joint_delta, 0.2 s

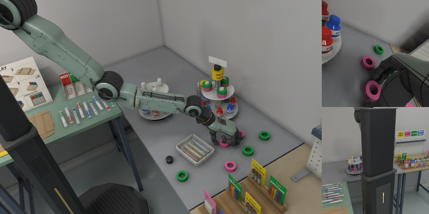R joints 50 31 46 2 -40 -4, 540 -511 21, 0 0 -100, 68 -74 0, 56, tips 20 19 148, 31 94 150, 8 93 150, -13 48 79. Torso joints 797. Base. Camera -124 -989 893, 46 63 -62, 73 -67 -14

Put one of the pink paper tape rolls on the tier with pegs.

R500500501500500500490t499505500i500495500m500495500r500500500 B500500500
